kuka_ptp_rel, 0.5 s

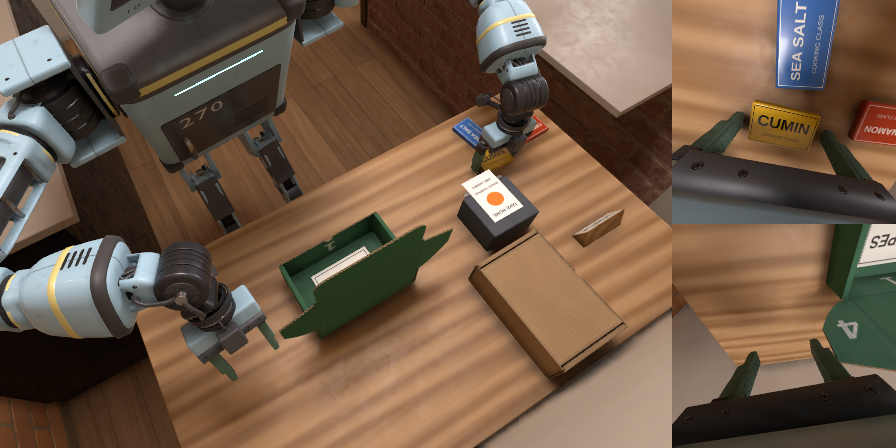R joints 120 48 -98 113 68 -74 68, 546 -211 956, 42 2 -91, -3 100 0, 70. L joints 114 75 -116 94 88 -64 10, 436 505 796, -1 0 -100, 16 99 0, 107. Torso joints 424. Base. Camera 765 -144 1668, -42 23 -88, 57 82 -6

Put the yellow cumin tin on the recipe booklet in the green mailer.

L: PTP_REL {A1 -0.29, A2 -0.17, A3 -0.05, A4 -0.21, A5 0.01, A6 0.27, A7 -0.03}
L: GRIP(80.2)
